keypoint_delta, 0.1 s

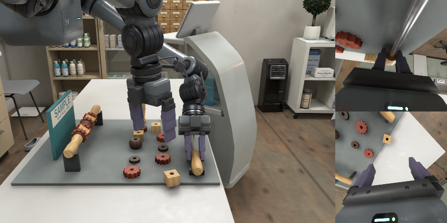R -33 291 635, 9 100 0, 72 -7 -69, 94. L 81 445 774, 1 77 -64, 100 -1 1, 29. Camera 476, 0 36 93, 100 0 0

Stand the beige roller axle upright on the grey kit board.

R500500500 L500492500472500500528500500
